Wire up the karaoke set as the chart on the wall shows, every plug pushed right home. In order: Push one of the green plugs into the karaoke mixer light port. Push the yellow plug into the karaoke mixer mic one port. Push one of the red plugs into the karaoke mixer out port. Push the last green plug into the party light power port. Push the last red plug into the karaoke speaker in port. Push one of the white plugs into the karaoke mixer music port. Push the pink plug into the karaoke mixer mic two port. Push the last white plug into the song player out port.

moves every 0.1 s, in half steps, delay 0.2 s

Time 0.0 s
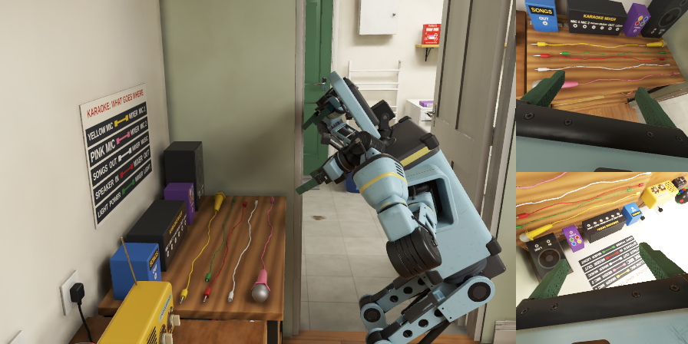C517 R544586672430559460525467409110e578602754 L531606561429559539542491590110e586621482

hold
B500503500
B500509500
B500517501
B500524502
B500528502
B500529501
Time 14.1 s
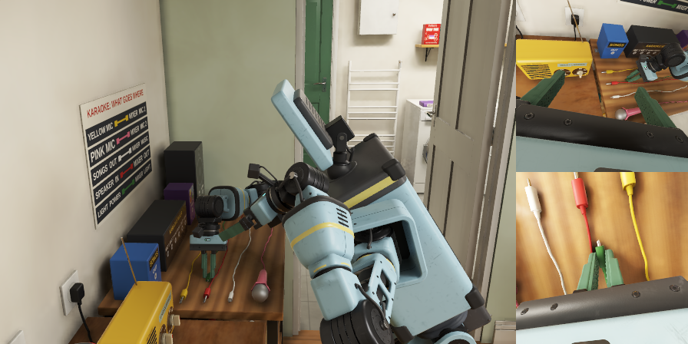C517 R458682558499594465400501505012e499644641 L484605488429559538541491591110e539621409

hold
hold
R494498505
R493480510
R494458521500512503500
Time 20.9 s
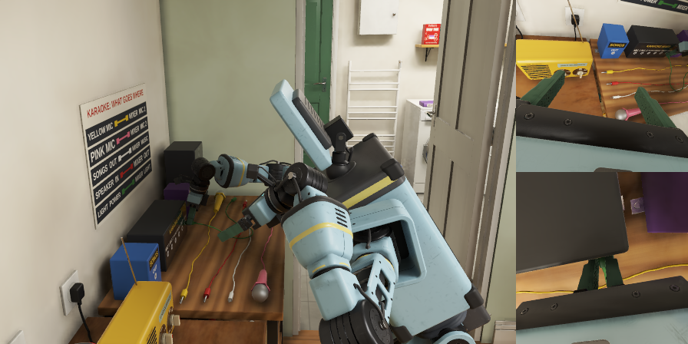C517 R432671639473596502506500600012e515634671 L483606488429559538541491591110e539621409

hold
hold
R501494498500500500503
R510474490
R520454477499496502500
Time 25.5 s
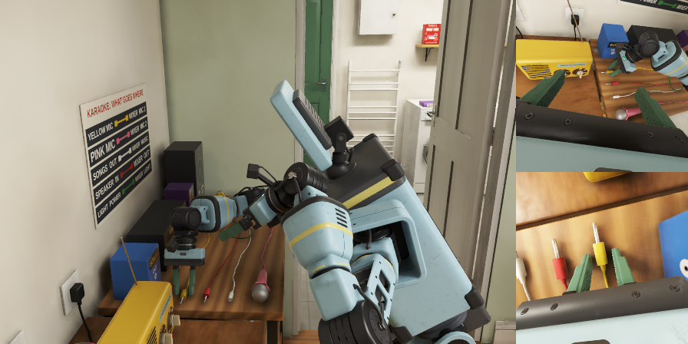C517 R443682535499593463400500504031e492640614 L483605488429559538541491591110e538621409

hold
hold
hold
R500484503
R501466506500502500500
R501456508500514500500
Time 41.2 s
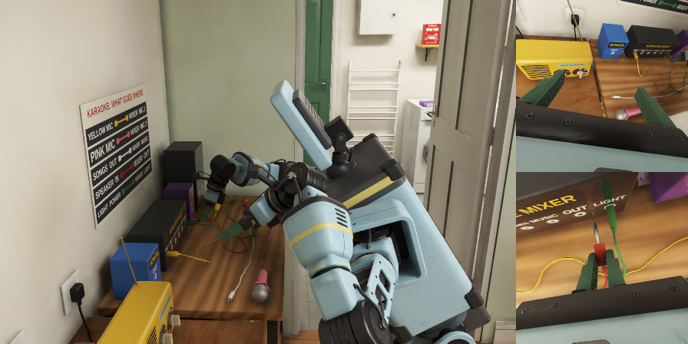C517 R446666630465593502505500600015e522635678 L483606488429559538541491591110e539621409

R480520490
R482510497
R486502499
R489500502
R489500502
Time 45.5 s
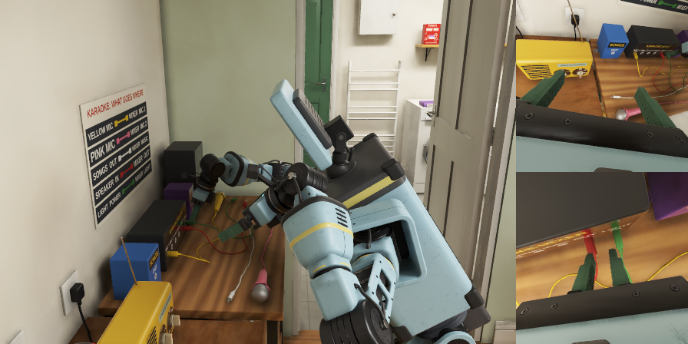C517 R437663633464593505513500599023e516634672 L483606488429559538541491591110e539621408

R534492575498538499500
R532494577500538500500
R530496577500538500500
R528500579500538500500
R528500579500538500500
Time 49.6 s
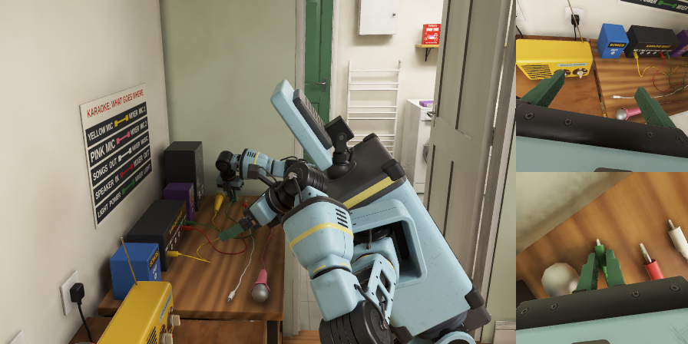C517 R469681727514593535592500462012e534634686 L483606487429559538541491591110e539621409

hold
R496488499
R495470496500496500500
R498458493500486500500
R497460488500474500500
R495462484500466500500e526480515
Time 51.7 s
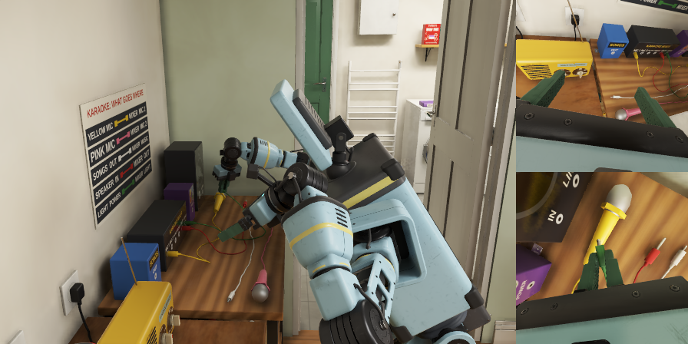C517 R457662702476593529577500563012e545629691 L483606488429559538541491591110e539621409

R479500464502462501500e496496499
R480500467500464500500e494498498
R480504467500464500500
R480504467500462500500
R478504466500462500500
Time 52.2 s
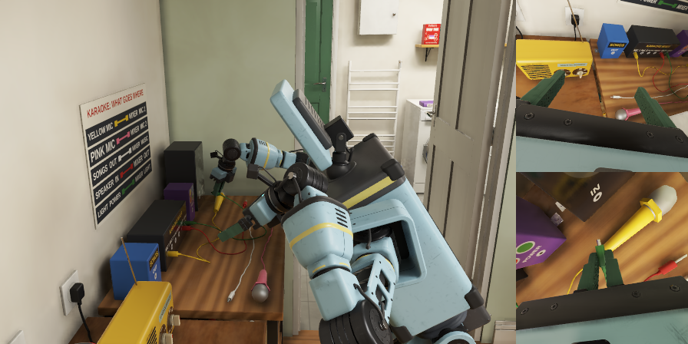C517 R451662693468593519550499586012e544629691 L483606488429559538541491591110e539621409

R477504468500464500500
R478506469500464500500
R479506472502466501500
R479506474500474503500
R482504477499482502500
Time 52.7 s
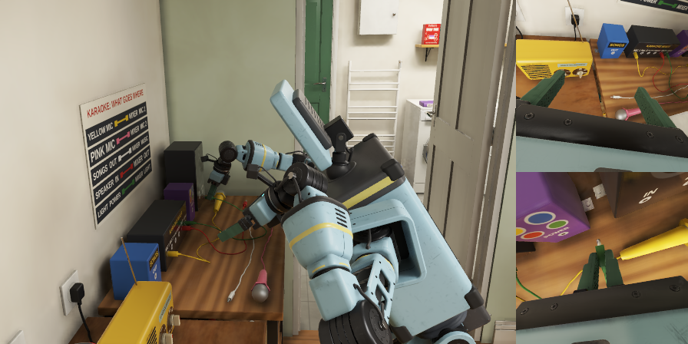C517 R445664684463593507517499599012e541630690 L483606488429559538541491591110e539621409

R491502486
hold
hold
hold
hold
R501512486
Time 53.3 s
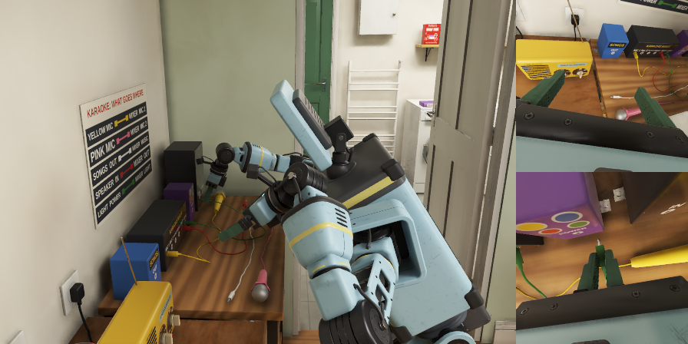C517 R442665680462592502506500600012e538631688 L483606488429559538541491591110e539621409

R500522473
R498526466
R494526468
R488522476
R484514485
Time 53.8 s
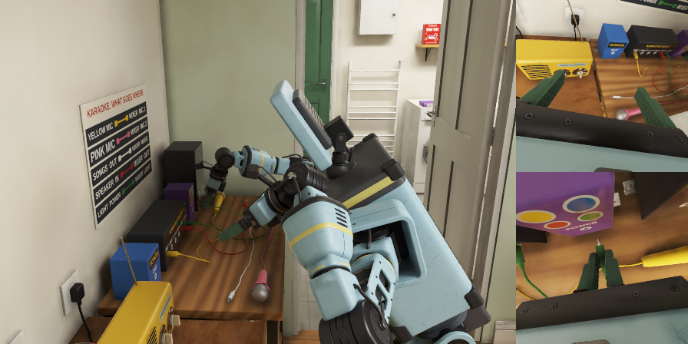C517 R442669674462592502506500600012e537633688 L483606488429559538541491591110e539621409

R483506492
R487500498
R490498500
R492500501
R489500502
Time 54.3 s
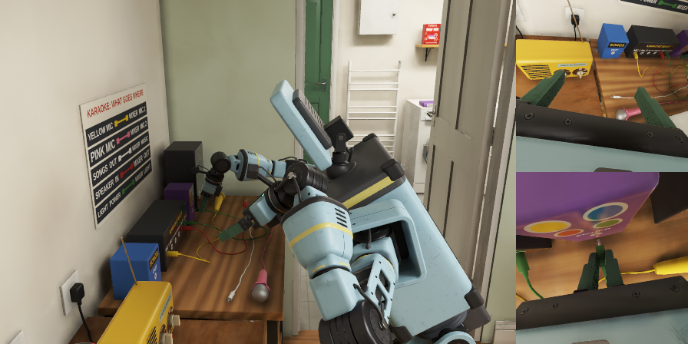C517 R438672671462592502506500600012e534634685 L483606488429559538541491591110e539621409

R489500502
R490500500
R489500502
R490502503500500500500e492492497
hold
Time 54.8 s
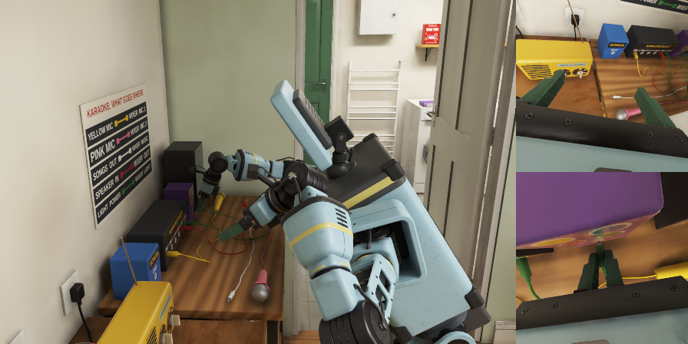C517 R436672671462593502506500600012e531635684 L483606488429559538541491591110e539621409

hold
hold
R488502503
R480502503
R476502502
R476502502
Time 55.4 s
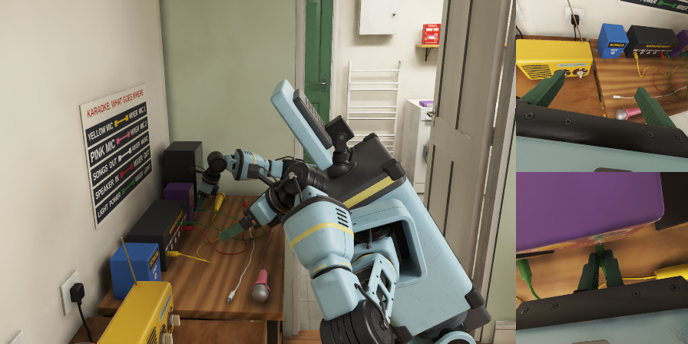C517 R435672671463593502505500600012e530634683 L483605488429559538541491591110e539621409

R475504504
hold
hold
R486504502
R496504502
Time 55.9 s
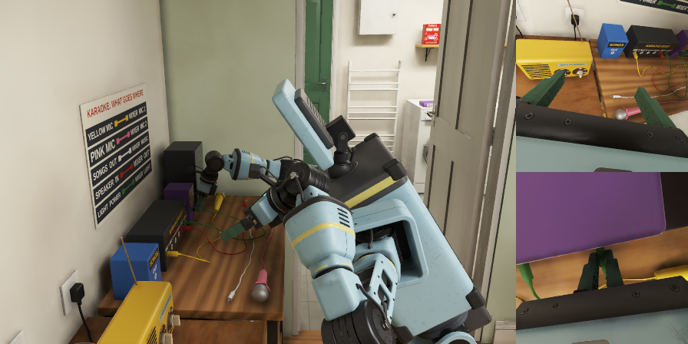C517 R434671671465594502505500600012e528634682 L484605487429559538541491591110e539621409

R500504500
R503502500
hold
hold
R498502499
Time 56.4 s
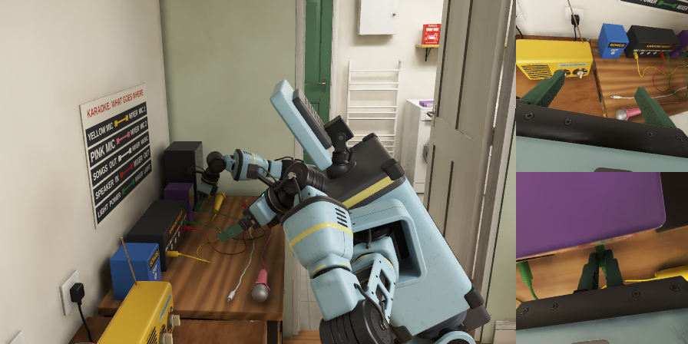C517 R434672671462593502506500600012e530634683 L483606488429559538541491591110e539621409

R497502500500500500517
R497502500
R497502500
hold
R502496501500500500503
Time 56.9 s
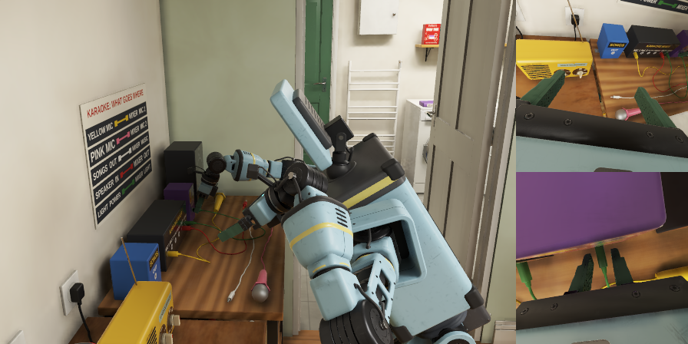C517 R434672671462592502506500600029e530634683 L483606488429559538541491591110e539621409

R509476502500504500500
R519458502500508500500
R528460506500520500500
R533470512500532500500
R536478515500536500500
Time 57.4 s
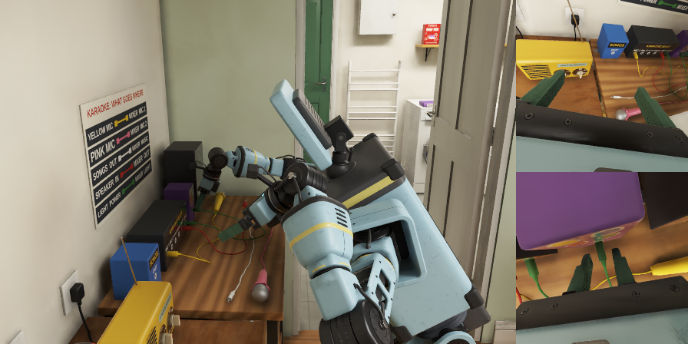C517 R437666672462592504511500599032e531633684 L483606488429559538541491591110e539621409

R537484518500536500500
R538488519500536500500
R537492520502538501500
R539494522500538503500
R539496522499536502500
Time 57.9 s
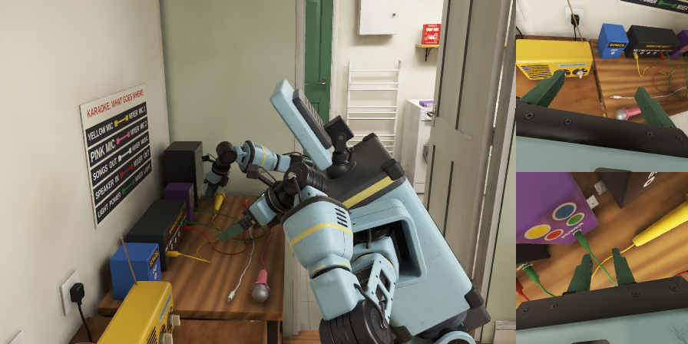C517 R447661676465592518544499590032e537630688 L483606488429559538541491591110e539621409

R538496523500536500500
R538498523501538498500e518490509
R538500526500538500500
R536502525502536501500
R535502526502536501500
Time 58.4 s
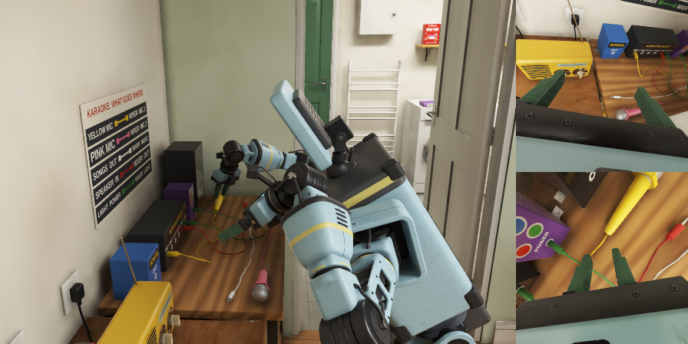C517 R458660683472591530573500568032e543629691 L483606488429559538541491591110e539621409

R535502526500536500500
R537504528501538498500
R537506528501538498500
R535506526502536501500
R534508528502536501500
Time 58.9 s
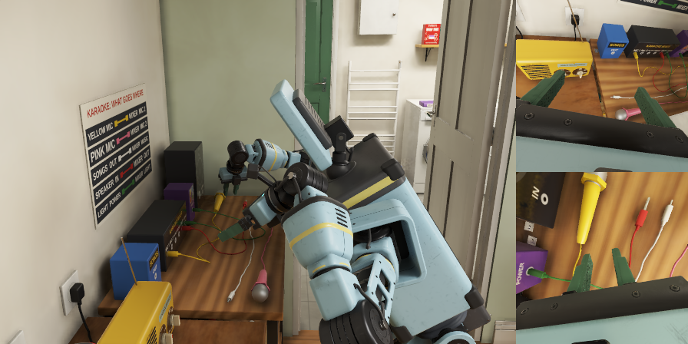C517 R468660690484590540592499539032e547628692 L483606488429559538541491591110e539621409

R533508530501536498500
R530510530501536498500
R527512530503536500500
R526514529502534501500
R520516527500526500500
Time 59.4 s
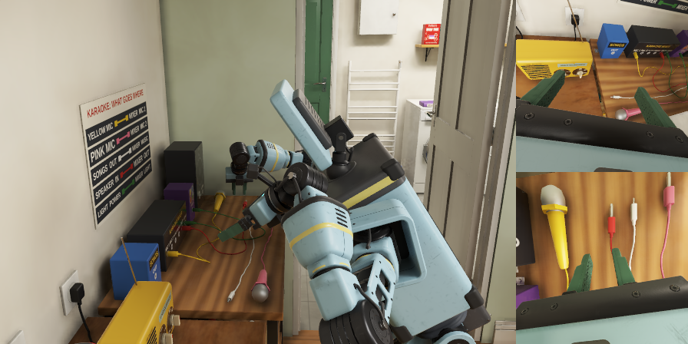C517 R477663698498590544600499505032e551628693 L483606488429559538541491591110e539621409

R515516524501516498500
R506510515501508498500
R502502504500502500500
hold
R500500500
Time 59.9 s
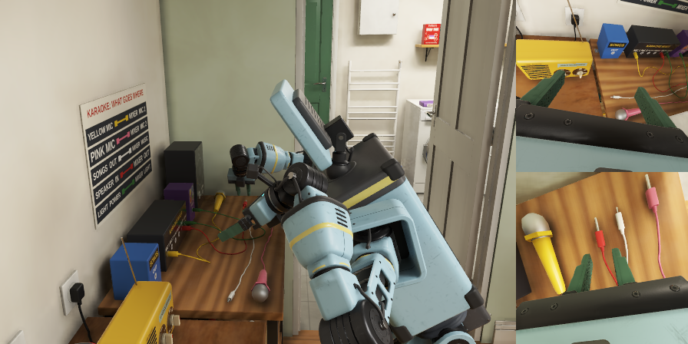C517 R481666704507589545599499487032e552629694 L483606488429559538541491591110e539621409

R499504504
R500516520
R501532536
R501548536499500502500
R501554528
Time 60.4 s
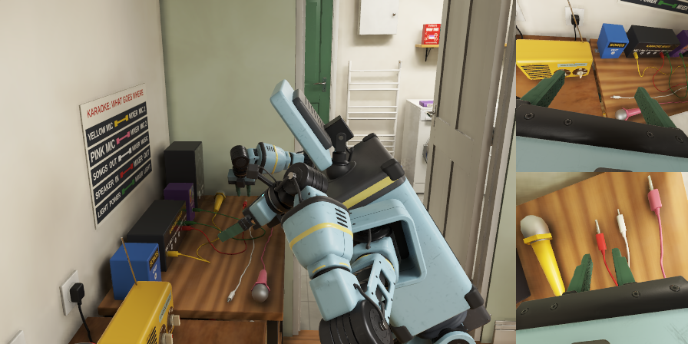C517 R481668706506589545599499487032e553629694 L483606488429559538541491591110e539621409

R502548517
R500538507
R500526503e502496501
R500516500e497496500
hold
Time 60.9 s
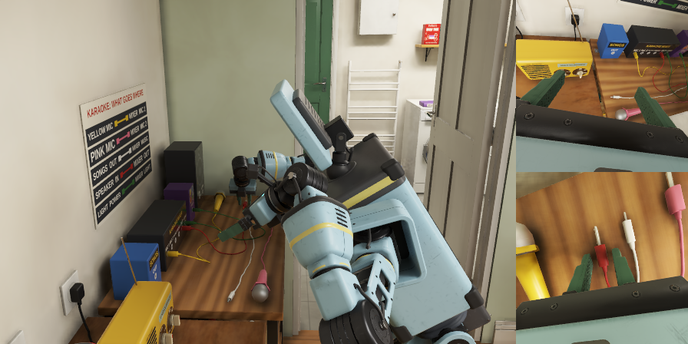C517 R481681712506589545599500488032e555631694 L483606488429559538541491591110e539621409

hold
hold
R500506500500500500468
hold
hold
hold
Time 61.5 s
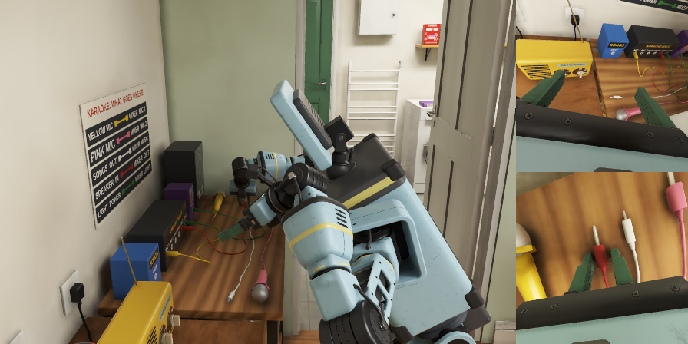C517 R482681712507589545599499487021e555630694 L483606488429559538541491591110e539621409

hold
hold
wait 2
R496486499
R496468499499496502500
R499460502500484500500
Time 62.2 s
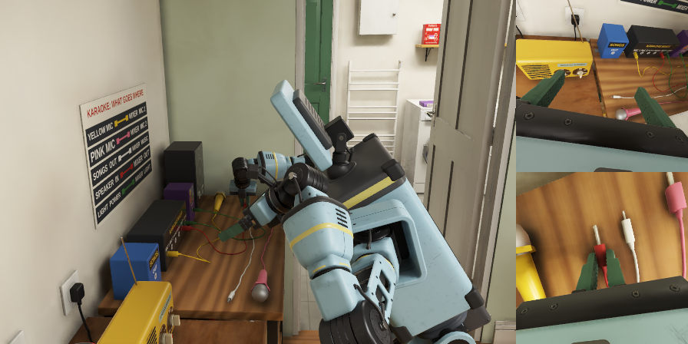C517 R482681712506589545599499487015e555630694 L483606488429559538541491591110e539621409

R499464502500472500500
R496466502502466501500
R493468502502464501500
R490470503500462500500
R488472503500462500500
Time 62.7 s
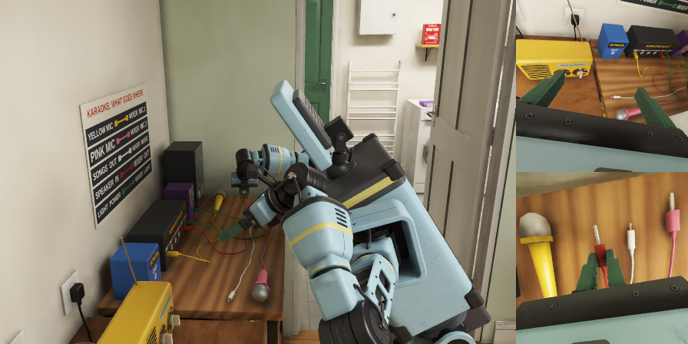C517 R481672712496589545600500509015e559627695 L483606488429559538541491591110e539621409

R482474504500462500500
R479476504500462500500
R475480506502462501500
R472484507502462501500
R472488507502462501500
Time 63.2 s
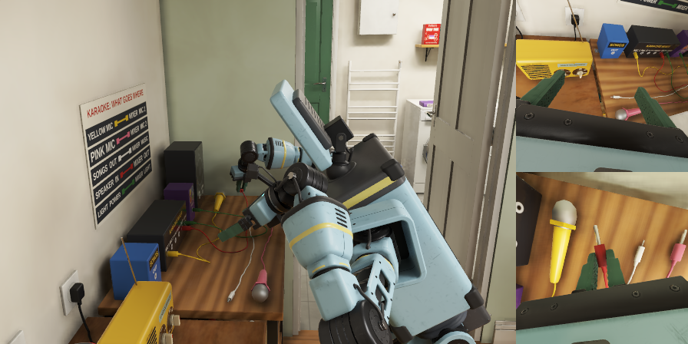C517 R476665713480589540590500544015e563625696 L483606488429559538541491591110e539621409

R471492506502464501500
R470494507500464500500
R468496506500462500500
R468500506500462503500
R468502506502462501500
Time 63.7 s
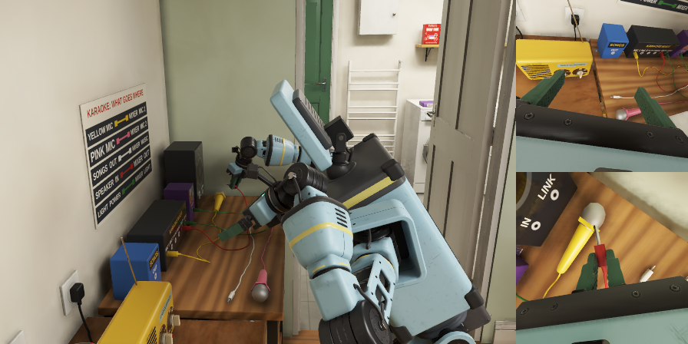C517 R468662715468589531569500573015e562625696 L483606488429559538541491591110e539621409

R470502507502462501500
R469504504502462501500
R469504504502462501500e478500496
R469504504500464500500
R471506506500464500500
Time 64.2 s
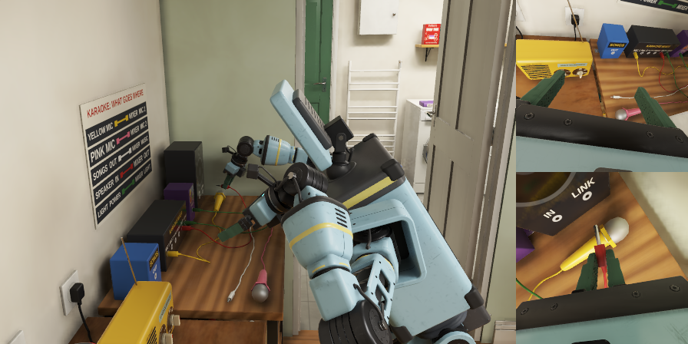C517 R459663717458589517538500593015e558626695 L483606488429559538541491591110e539621409

R472508504502466501500
R474506505502472501500
R478504503502480501500
R489502502
hold
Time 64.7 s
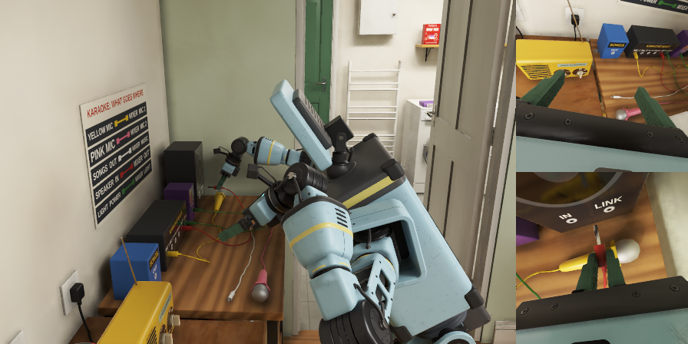C517 R451665718455589503508501600015e550628693 L483606488429559538541491591110e539621409

R500500500
hold
R500502497
R500512483500498497500
R498522469
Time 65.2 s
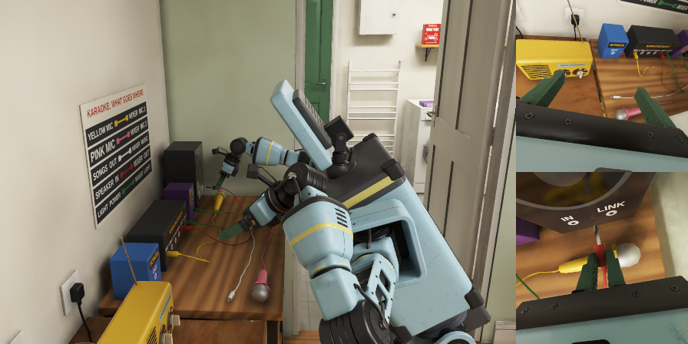C517 R450665718454589503506500600015e548628692 L483606488429559538541491591110e539621409

R494528461
R490526463
R486522472
R482514481
R482508491
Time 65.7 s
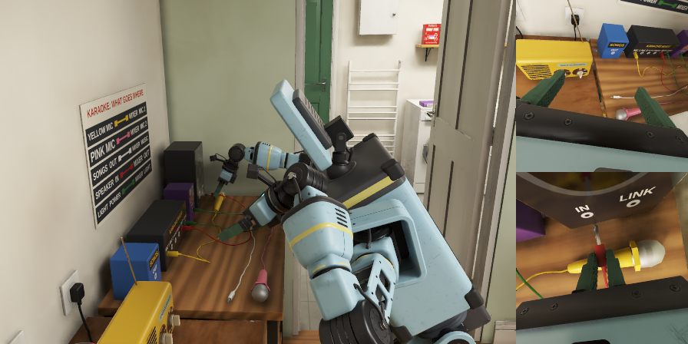C517 R449671710455589502505500600015e549630693 L483606488429559538541491591110e539621409

R487502498
R490500500
R492500501
R490500503
R489498502
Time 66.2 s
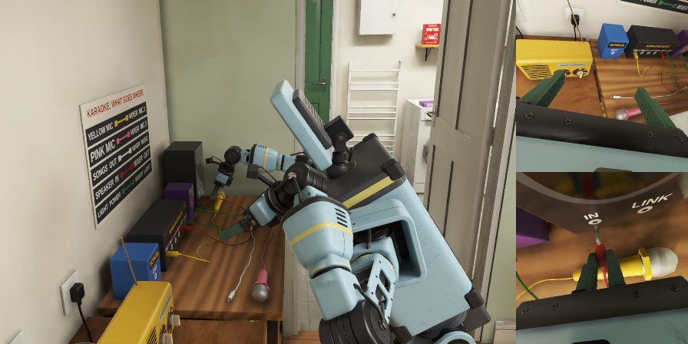C517 R445673708455589502505500600015e545631691 L483606488429559538541491591110e539621409

R488500499
R486502499
hold
hold
hold
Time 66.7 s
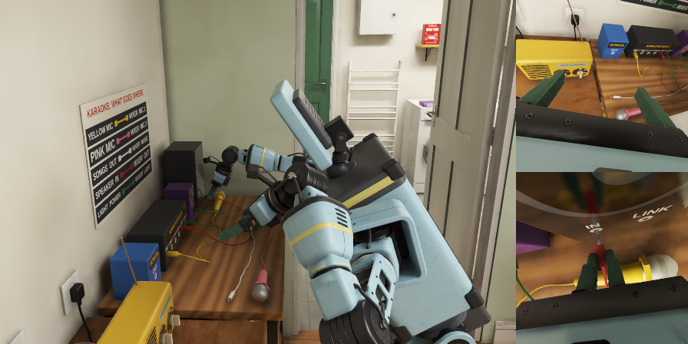C517 R442672708455589502505500600015e542632690 L483606488429559538541491591110e539621409

R491502498
R483502500
R476502499
R473502500
R468504499
R467504500
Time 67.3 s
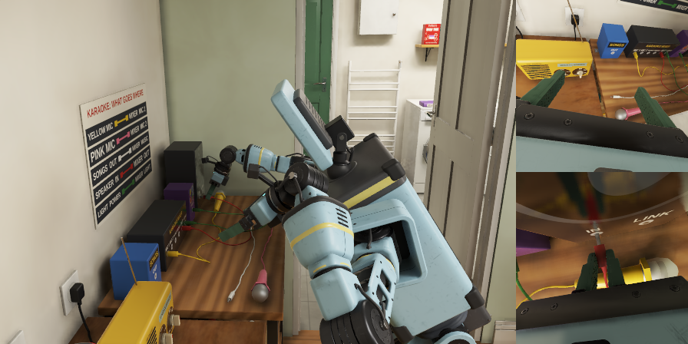C517 R441672708457590502505500600015e538632688 L483605488429559538541491591110e539621409

R463506500
R463506500
R470506500
hold
hold
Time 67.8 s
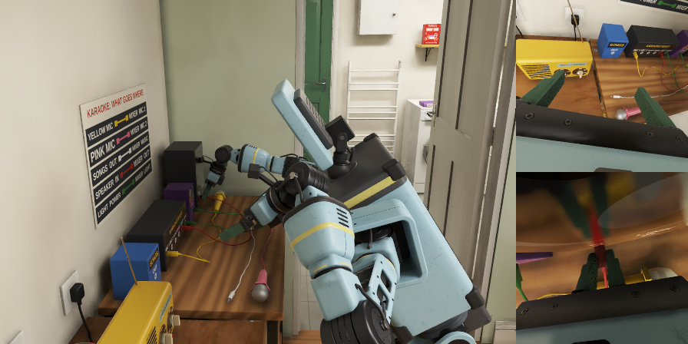C517 R436672709458591502505500600015e532632685 L484605487429559538541491591110e539621409

hold
R486506499
R494506498
R500504497
R502504497
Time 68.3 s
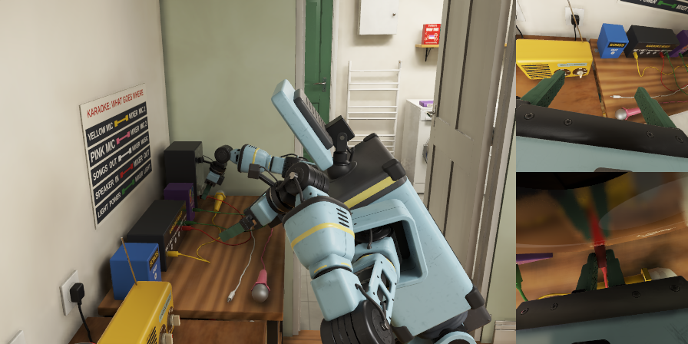C517 R436672709457590502506500600015e533632685 L483605487429559538541491591110e539621409

hold
hold
R498504496
R497506498499500502517
R497506498
hold
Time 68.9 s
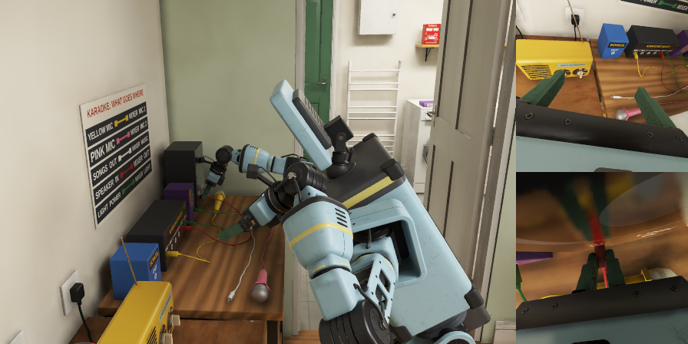C517 R436672709456590503506500600015e534632686 L483606488429559538541491591110e539621409

hold
R502494501500500500496
R510476500500502500500
R521458498500508500500e524480515
R530460497498520499500e531478518
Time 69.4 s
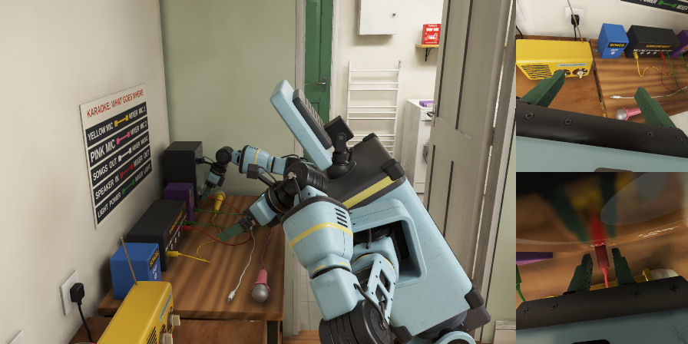C517 R436672708455589503506500600027e535633686 L483606488429559538541491591110e539621409

R535470496500530497500
R540480497500534497500
R542484497498536496500
R544488495498536496500
R544490495498536496500
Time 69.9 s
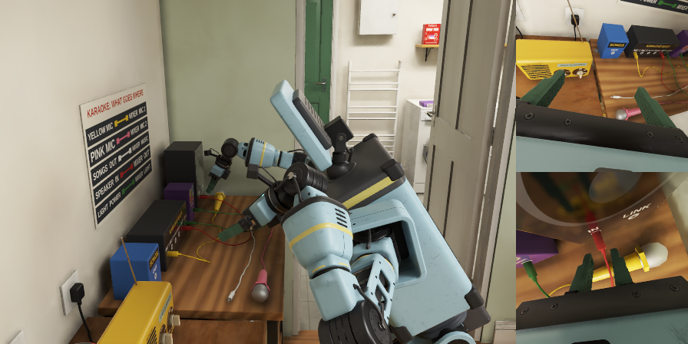C517 R444663708458590512526500596028e543628691 L483606488429559538541491591110e538621409

R545494496498536496500
R545496496497538498500
R545498496497538498500
R545498496498536496500
R544500498498536496500
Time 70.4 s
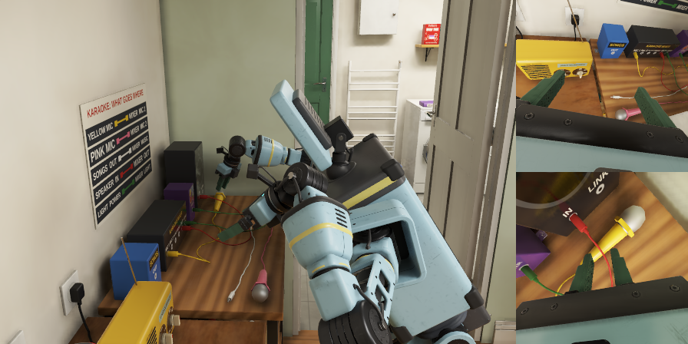C517 R457661706466591524558500581028e551627694 L483606488429559538541491591110e538621409

R546500499497536498500
R547502498497536498500
R545502496497536498500
R544504498497536498500
R546504499497536498500
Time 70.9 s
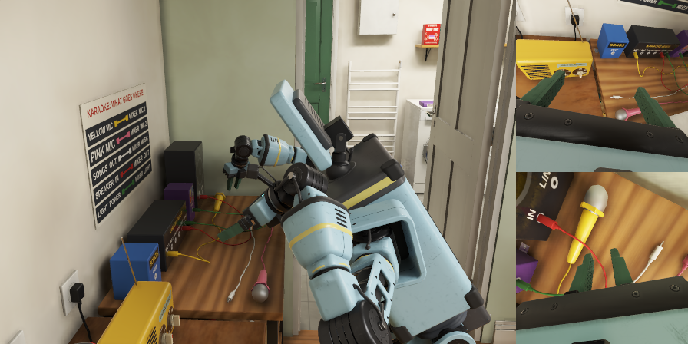C517 R470660706478592533583500556028e557625695 L483606488429559538541491591110e538621409

R544506501498536499500
R544506501498536499500
R546508502497536498500
R545510504496536499500
R541512506496536499500
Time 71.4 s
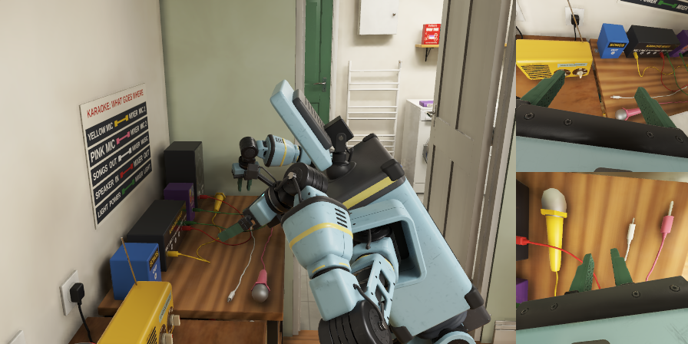C517 R482662705491593537597499525028e562624696 L483606488429559538541491591110e538621409

R537514508497532500500
R530516513498524499500
R521518516498516499500
R510512510
R502504504500502500500
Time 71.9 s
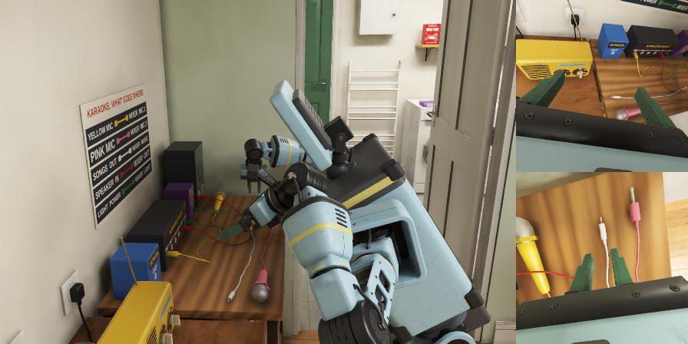C517 R493665707502594535600499494028e568622697 L483606488429559538541491591110e538621409

R500500500
hold
R500502503
R498516519
R498532536500502500500
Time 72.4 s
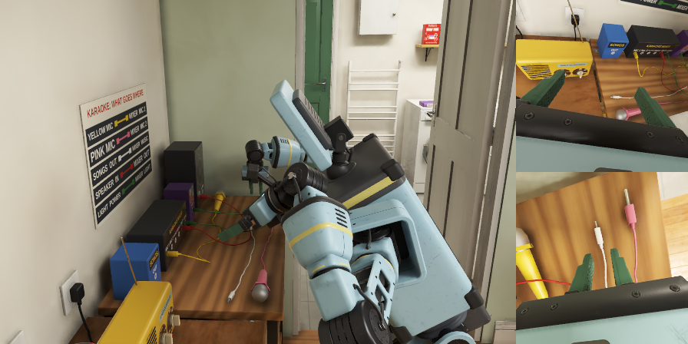C517 R494666709504594535600499491028e569622697 L483606488429559538541491591110e538621409

R498546536
R500552527
R500546517
R500536507
R499526502
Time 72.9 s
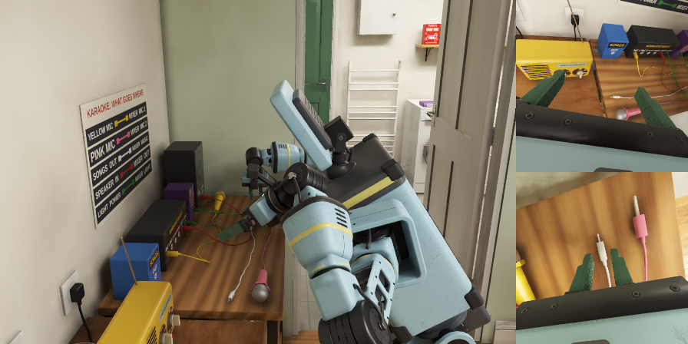C517 R494677716504594535599499490028e569623697 L483606488429559538541491591110e538621409

R500518500
hold
hold
R500504500500500500472
hold
hold
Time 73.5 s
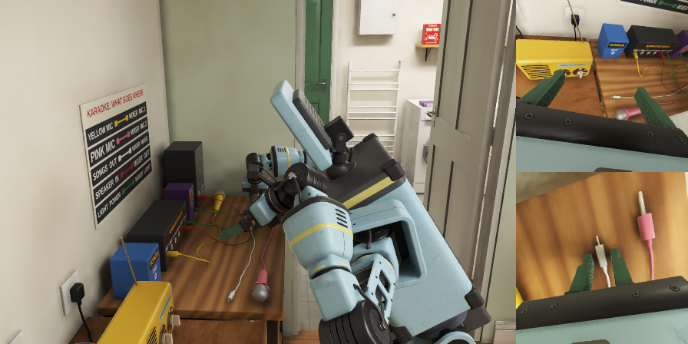C517 R494682717504594535599499490028e569624697 L483606488429559538541491591110e538621409

hold
hold
hold
R498484496
R496464489499498502500
